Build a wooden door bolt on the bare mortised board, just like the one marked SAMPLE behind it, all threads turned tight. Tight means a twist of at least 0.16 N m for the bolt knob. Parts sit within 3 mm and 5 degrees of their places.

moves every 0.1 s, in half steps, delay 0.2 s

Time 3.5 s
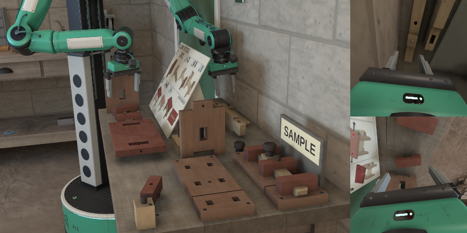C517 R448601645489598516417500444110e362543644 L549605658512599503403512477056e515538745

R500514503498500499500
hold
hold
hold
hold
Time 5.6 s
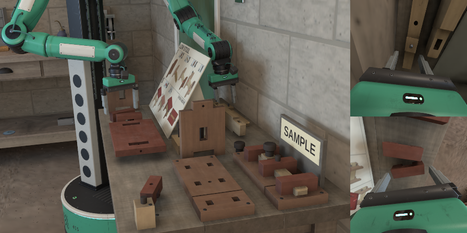C517 R447613630500600500415500447110e357541644 L550617658512599503403512477056e513537741

R499514502
L500502503
R500498503
R500496503500500500460 L499498504500500500460
R500498503500500500460 L500498503500500500460
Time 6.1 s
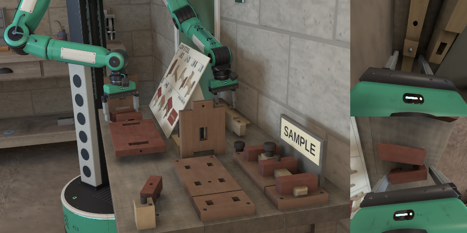C517 R447618630500600500415500447110e358542645 L550621657512599503403512477056e512537740

R499498502500500500460 L500498503500500500460
R499498502500500500490 L500498503500500500490
R500498503500500500490 L499498502500500500490
R500498503498500499490 L499498502500500500490
hold
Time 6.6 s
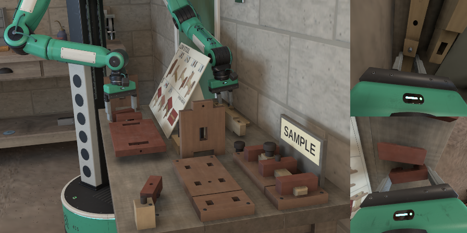C517 R447618630500600500415500447091e358542645 L550621657512599503403512477030e512536739

hold
hold
hold
R499482502 L500482503
R500462503 L500462503
R505430504e499494489 L499438502
